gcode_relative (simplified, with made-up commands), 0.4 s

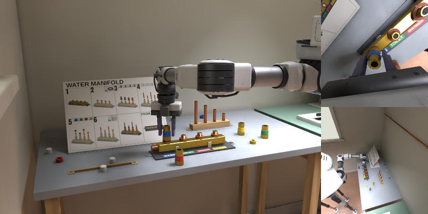R 715 153 905, 0 0 -100, -87 -49 0, 40. Base. Camera -32 1021 1292, 65 -72 -24, -75 -66 -2

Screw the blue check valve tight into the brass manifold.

G91 G1 X0.0 Y0.0 Z0.0 A0.1 B0.1 C0.1 S0.1
